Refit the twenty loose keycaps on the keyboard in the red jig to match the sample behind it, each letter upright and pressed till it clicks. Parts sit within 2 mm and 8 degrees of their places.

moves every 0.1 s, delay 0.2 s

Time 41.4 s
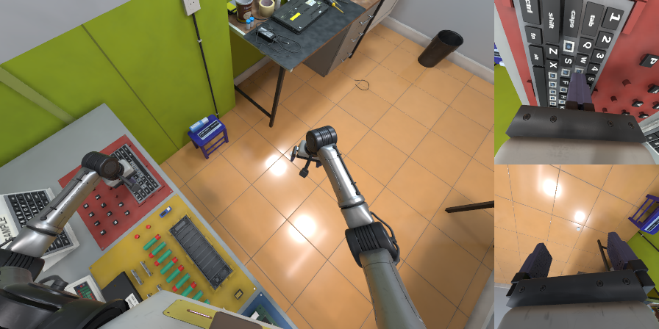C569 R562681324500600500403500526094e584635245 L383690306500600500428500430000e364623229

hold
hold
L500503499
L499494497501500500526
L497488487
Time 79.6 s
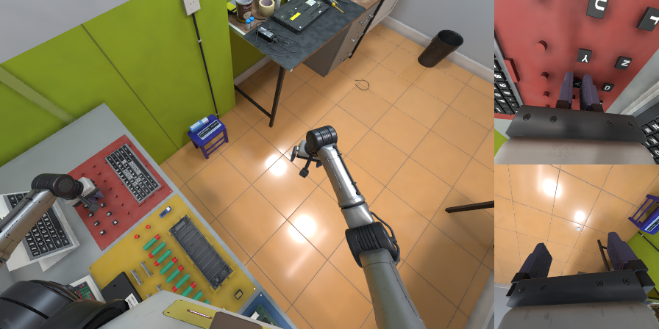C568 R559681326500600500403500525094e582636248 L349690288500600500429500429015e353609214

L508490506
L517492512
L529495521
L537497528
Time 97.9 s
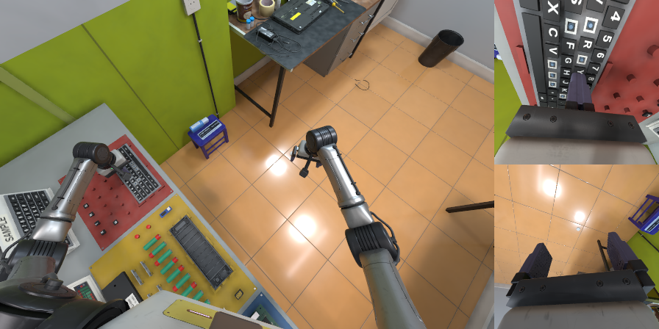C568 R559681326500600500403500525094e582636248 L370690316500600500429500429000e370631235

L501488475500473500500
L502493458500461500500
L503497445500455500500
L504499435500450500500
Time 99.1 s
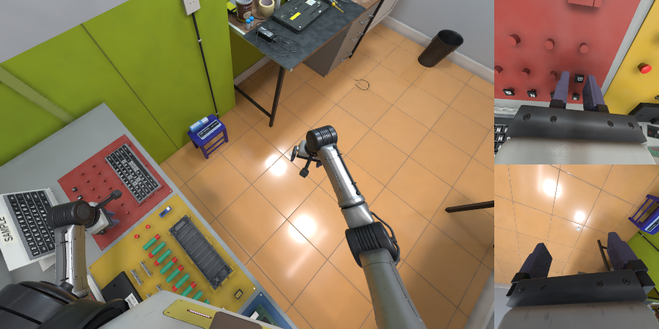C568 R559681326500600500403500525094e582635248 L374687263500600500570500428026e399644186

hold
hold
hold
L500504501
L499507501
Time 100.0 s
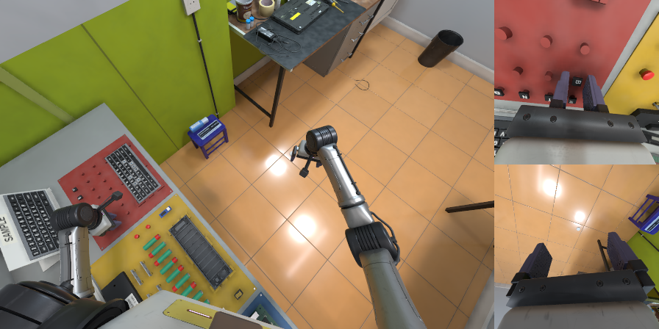C568 R559681326500600500403500525094e582636248 L373690263500600500570500429026e400645186

hold
hold
hold
L500499500
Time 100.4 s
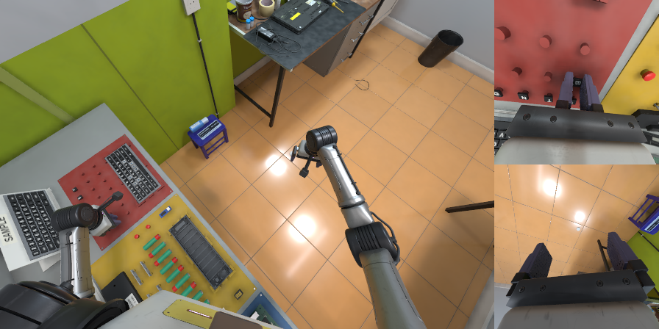C568 R559681326500600500403500525094e582636248 L373690263500600500570500429015e400645186

L500495500500500500494
L501491502500502500500
L502490509500510500500
L503492519500521500500
L504494533500530500500e467491524
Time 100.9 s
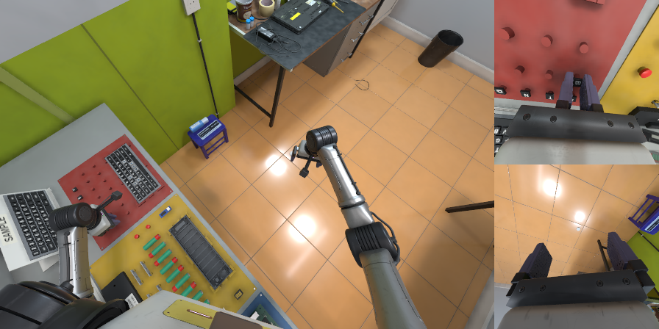C568 R559681326500600500403500525094e582635248 L374687265500600500566500425015e399644187

L506496544500536500500
L508498553500540500500
L509499559500542499500
L509499561500543500500
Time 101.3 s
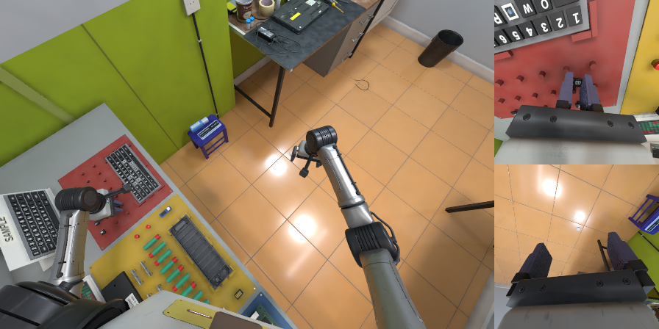C569 R562681324500600500403500526094e584635246 L379686285500600500514500401015e386641200

L509499560501543500500
L509501555501541500500
L508503548500539499500
L506505537500534499500
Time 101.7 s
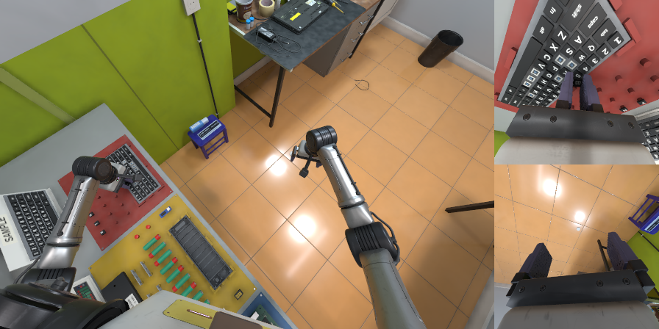C569 R562681324500600500403500526094e584635245 L382686309499600500454500411015e376636225

L504505526501527500500
L503505513501516500500
L501504504
L500503500
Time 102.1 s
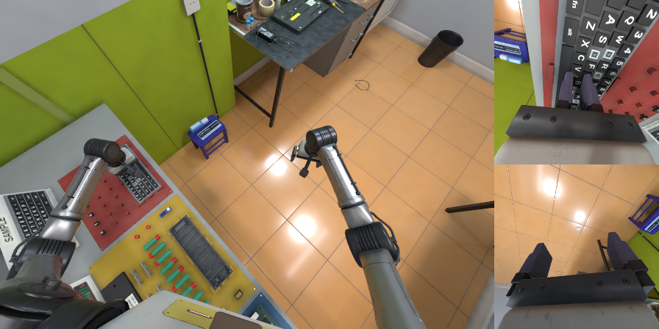C569 R562681324500600500403500526094e584635245 L384688318500600500429500430015e374633237

L500501500
hold
hold
L500502500
L500504500
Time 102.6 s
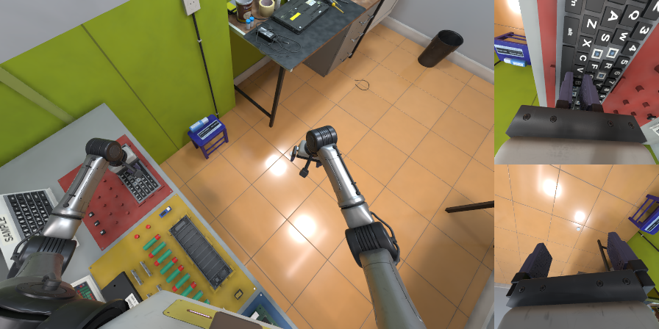C569 R562681324500600500403500526094e584635246 L384688318500600500428500430015e375633237

L500504500
L500502500500500500510
L500501500500500500506
hold
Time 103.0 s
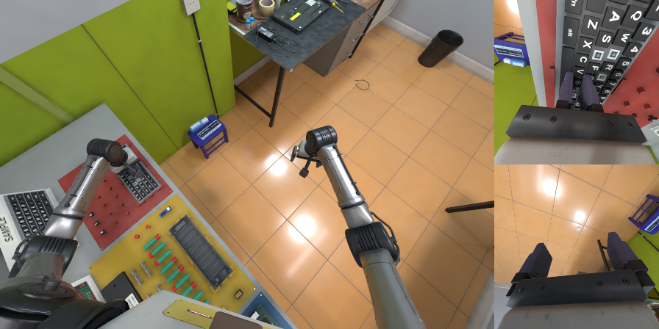C569 R562681324500600500403500526094e584635246 L384689318500600500428500430015e375633237

hold
hold
hold
hold
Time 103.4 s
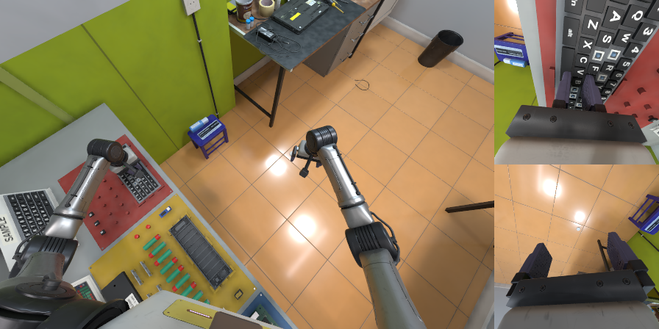C569 R562681324500600500403500526094e584635245 L384690318500600500428500430021e375633237

L500498500
L500495500500500500479
hold
hold
hold
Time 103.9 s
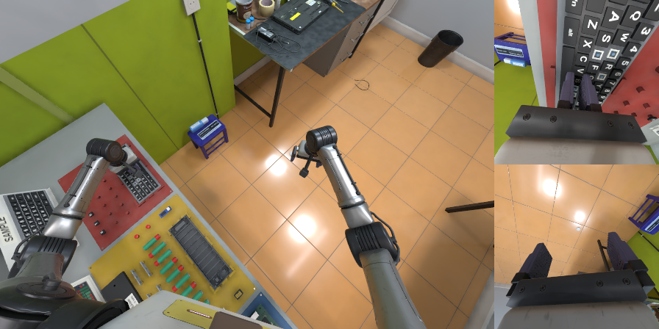C569 R562681324500600500403500526094e584635246 L384688318500600500428500430003e375633237

hold
L500503500
L500506500
L501510500
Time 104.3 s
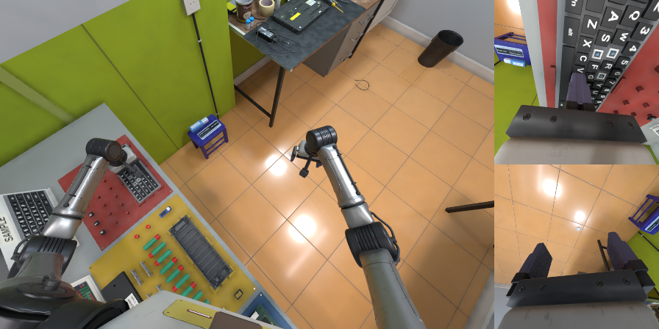C569 R562681324500600500403500526094e584635246 L384689318500600500428500430000e375633237

L501512500
L501512499
L501512499
hold
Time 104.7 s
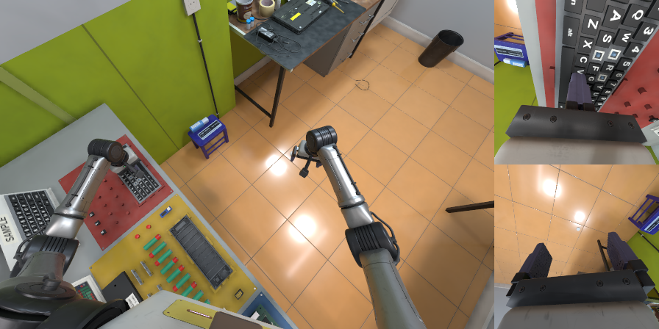C569 R562681324500600500403500526094e584635245 L384690318500600500428500430000e376634238

hold
L501503499
L499494499500500501526
L491490496
L479489492
L465492487
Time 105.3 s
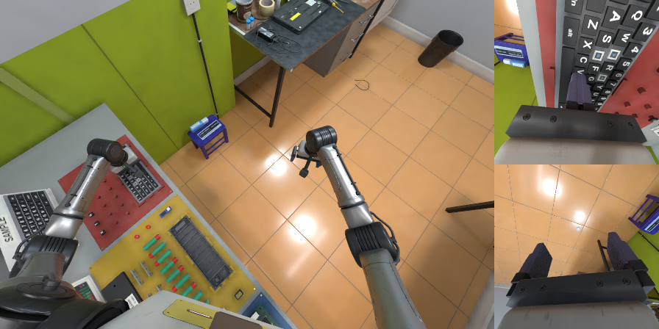C568 R560681326500600500403500525094e582636248 L381689318500600499429500430000e372633237

L454494482
L444497478
L439499476
L436500475
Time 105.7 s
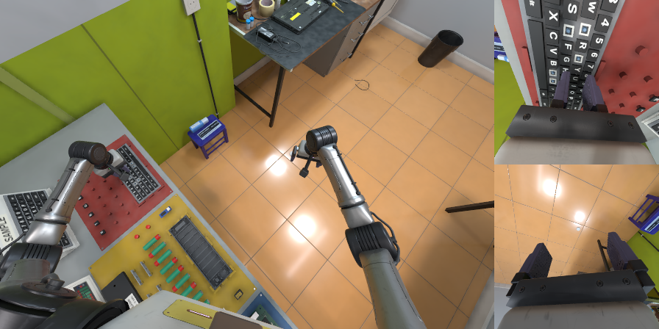C569 R562681324500600500403500526094e584635245 L365685311500600500428500430026e367626230

L437500476500500500500
L441501477
L448502480
L460503485
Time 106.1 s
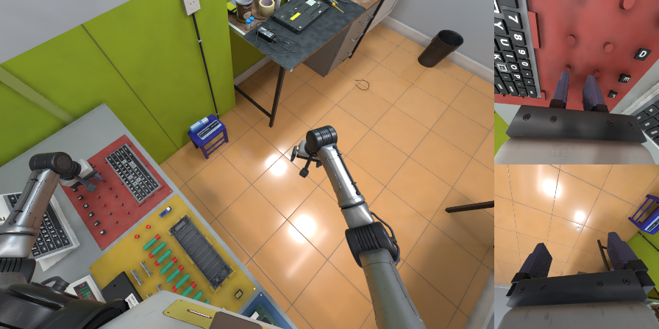C569 R562681324500600500403500526094e584635245 L342685302500600500428500431026e361620225

L473503489
L486504495
L496504498
hold
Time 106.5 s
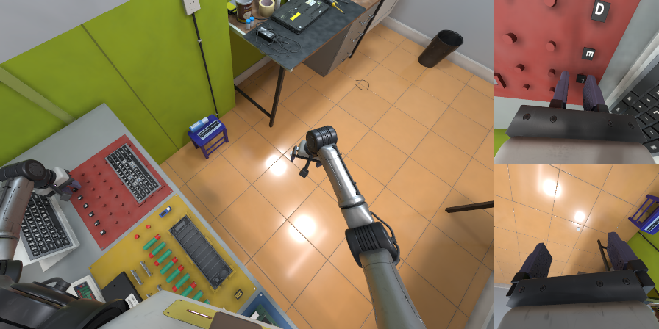C569 R562681324500600500403500526094e584635246 L326687296500600500428500431026e360618225

hold
hold
L500504500
L500508500
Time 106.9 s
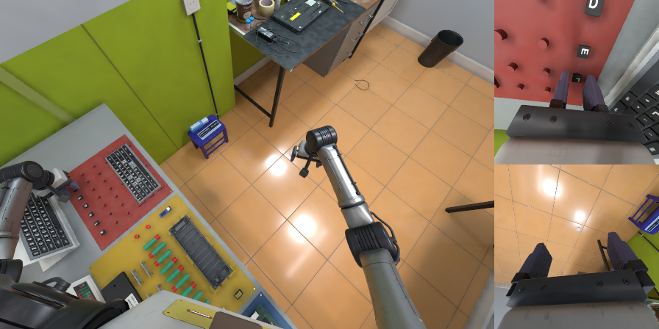C569 R562681324500600500403500526094e584635245 L326687296500600500428500430026e360618225

L500508500
L500505500500500500484
L500502500
hold
